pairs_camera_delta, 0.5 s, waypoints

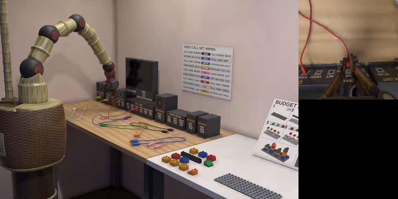R -240 30 2656, 15 93 32, -61 -17 77, 11. Base. Camera 1451, 0 -98 -21

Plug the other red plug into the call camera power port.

position x=+5 y=-1 z=+5 rotation rx=+0.1 ry=+0.0 rz=-0.1 grip=-11 | base forward=+0 left=+0 turn_left=+0.0
